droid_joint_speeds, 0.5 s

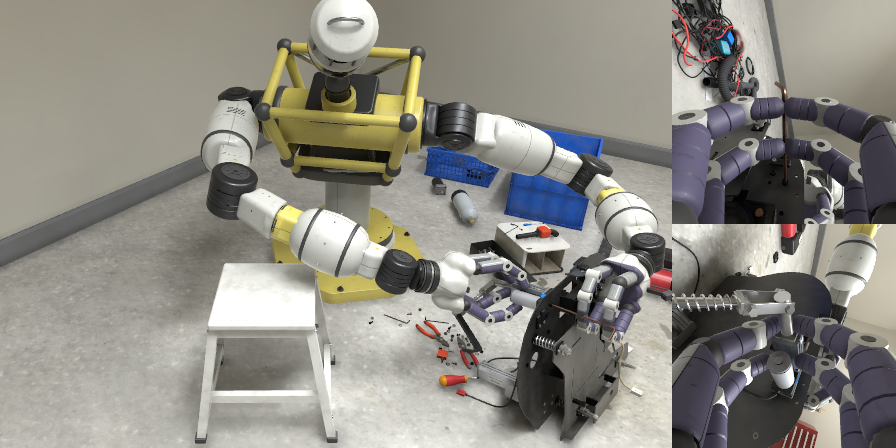R joints 112 -13 -105 69 -7 29 75, 600 532 347, -36 88 -29, -34 17 93, 12, tips 29 -15 234, 29 23 235, -29 28 234, -29 -31 234. L joints 164 119 -139 106 -33 37 -89, 748 697 387, 83 -54 -12, 2 -19 98, 0, tips 30 11 210, 29 -12 210, -29 -10 210, -29 13 210. Torso joints 13. Camera 1892 289 1221, -86 -15 -49, -18 98 2

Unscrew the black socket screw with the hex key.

[0.00, 0.00, 0.00, 0.00, 0.00, 0.00, 0.00, 1.00, 0.000, 0.000, 0.000, 0.000, 0.000, 0.000, 0.000, 0.000, 0.000, 0.000, 0.000, 0.000, -0.30, -0.11, 0.29, 0.12, -0.33, -0.07, 0.43, 1.00, 0.000, -0.003, -0.003, 0.000, 0.003, -0.001, 0.000, 0.004, -0.002, 0.000, -0.003, -0.002, -0.001]
